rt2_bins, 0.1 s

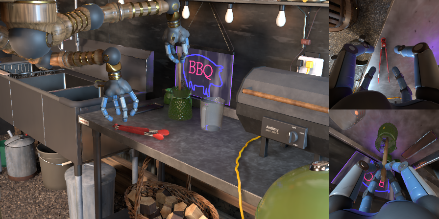R 965 -10 317, 34 10 -94, 12 98 14, 16, tips 0 -18 178, 17 0 178, 1 17 179, -16 -1 179. L 617 17 80, 14 -6 -99, 36 93 -1, 84, tips 0 52 179, 51 0 179, 0 -51 179, -51 0 179. Camera -433 -1380 637, 66 69 -29, 73 -68 3

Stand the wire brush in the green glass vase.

0 128 128 119 128 128 128 254 128 128 128 128 128 128 128 128 128 128 128 128 128 128 128 128 128 128 146 128 128 128 128 128 128 128 128 128 128 128 128
